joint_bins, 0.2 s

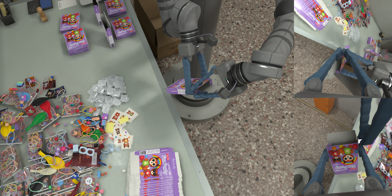R joints 21 -9 -10 124 125 137 83, 558 -113 205, 61 16 -78, 68 -61 41, 101. L joints 69 -3 -42 51 115 -112 28, 618 -128 256, -18 -64 -75, -73 -43 54, 10. Camera 1079 -239 1013, -51 -6 -86, 2 100 -8

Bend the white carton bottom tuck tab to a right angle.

128 128 128 128 128 128 128 181 121 136 127 145 130 127 135 21
